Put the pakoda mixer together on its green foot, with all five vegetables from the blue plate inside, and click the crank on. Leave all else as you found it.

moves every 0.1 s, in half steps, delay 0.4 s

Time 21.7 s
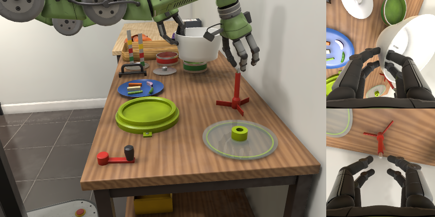C527 R556567454532594511468500595031t518476646i518523647m482523647r482477647e463517421 L509562514536593509590463521000t518506645i518494646m482494646r482506646e416536499

hold
hold
Rt500502500i500497500m500497500r500503500 L480494477500514500500
Rt500505500i500494500m500494500r500506500 L464492451501532504500
L443490424501548506500
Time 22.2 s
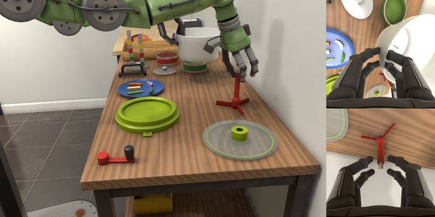C527 R556576454533594511469500595031t518476646i518523647m482523647r482477647e463520420 L509562514536593509590463521000t518506645i518494646m482494646r482506646e416536499

Rt500505500i500494500m500494500r500506500 L432486407501560506500
Rt500505500i500494500m500494500r500506500 L426488398499566506500
Rt500505500i500494500m500494500r500506500 L426492398499568504500
Rt500505500i500494500m500494500r500506500 L424496397498568502500
Rt500500501i500499499m500494499r500506499 L425498395496568499500
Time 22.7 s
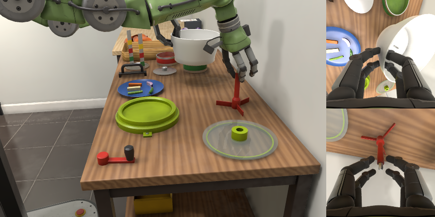C527 R556576454533594511469500595023t518480646i518519647m482519647r482481647e463520420 L503561505535594502594465503000t518506645i518494646m482494646r482506646e412537497

R498498500t500499500i500499499m500494500r500506500 L425504395495568497500
Rm500494500r500506500 L428512400493566494500
Rm500495500r500505500 L440524419493554494500
Rt500507498i500492497m500494497r500506497 L456538441493540494500
Rt500512496i500485494m500488493r500512493 L474544468495522497500
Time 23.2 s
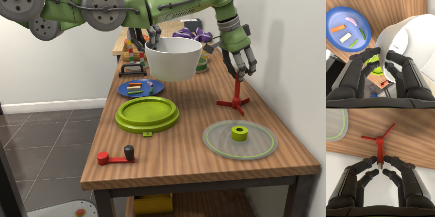C527 R556576454533594511469500595013t518485647i518514648m482511647r482489647e463520420 L484560478527595483580468450000t518506645i518494646m482494646r482506646e399538492

Rt500516493i500479490m500482489r500518489 L488542487
Rt500514494 L496526499
Rt500514494
L498498502498500498500
R496494499
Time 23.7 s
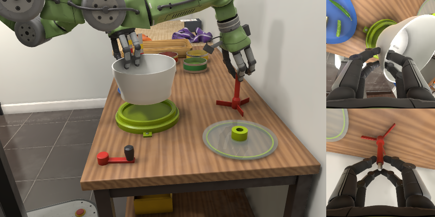C527 R556576454533594511469500595011t518486647i518513646m482506646r482494646e463520420 L471568460521593470552463423000t518506645i518494646m482494646r482506646e389543490

R496480499 L498496500498500500500t502466474i499547458m499547458r499453458
R498464500 L498496500
R498456500
R498462500
R498476502
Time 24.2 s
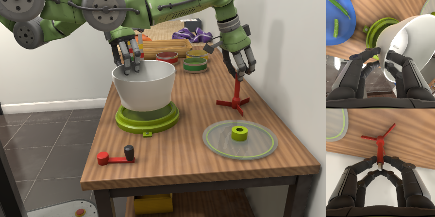C527 R556576454533594511468500595010t518487646i518513646m482505645r482495645e463520420 L471571459521593469551462423000t518506645i518494646m482494646r482506646e387544491

hold
hold
hold
L498516502
L496534501497500497500
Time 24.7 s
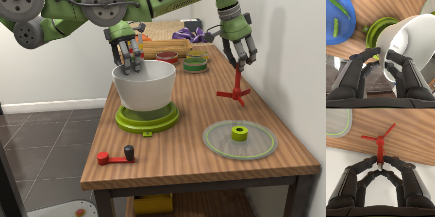C527 R556568454533594511468500595010t518487646i518513646m482505645r482495645e463517421 L471571459521593469552462423000t519506645i518494646m482494646r482506646e388544491

R496498499 L495540503
L498532502
L498528502
L498522500
L498510500
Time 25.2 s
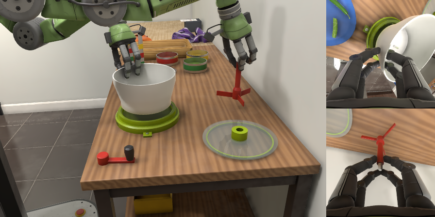C527 R556568454533594511468500595010t518487646i518513646m482505645r482495645e463517421 L471575459521592468551462423000t519506645i518494646m482494646r482506646e386545491

hold
hold
L498500500500500500500t501473481i499539471m499539471r499461471
L498502500t500490495i500515493m500515493r500485493
Lt500501500i500500501m500500501r500500501
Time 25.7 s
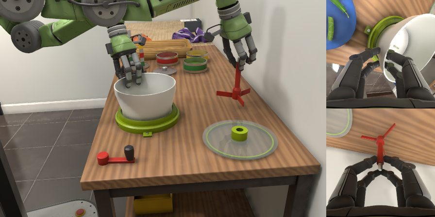C527 R556568454533594511469500595010t518487646i518513646m482505645r482495645e463517421 L471582460521592468551461423000t519506645i518494646m482494646r482506646e384547491

Lt500501500i500499500m500499500r500501500
Lt500501500i500499500m500499500r500501500
R498494498 Lt500501499i500499499m500498499r500501499
R490468498 Lt500505499i500494499m500493499r500505499
R478436497 Lt500514500i500486499m500486499r500513499
R452410494500502500500 Lt500515501i500483500m500484500r500515500
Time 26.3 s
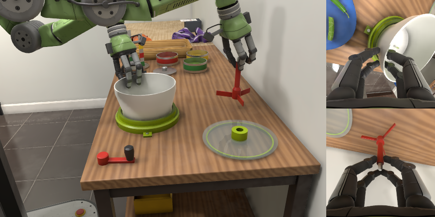C527 R556567454533594511468500595010t518487646i518513646m482505645r482495645e463517421 L471582460522592468551461423001t518509646i518492647m482492647r482509647e384547491

R423402489 L496494501t500510501i500489501m500489501r500511501
R399406486 L493474505m500495501
R385422485500502502500e428498484 L490450510e504496499
R375438483 L491436514
R369450481498504502500 L495436521
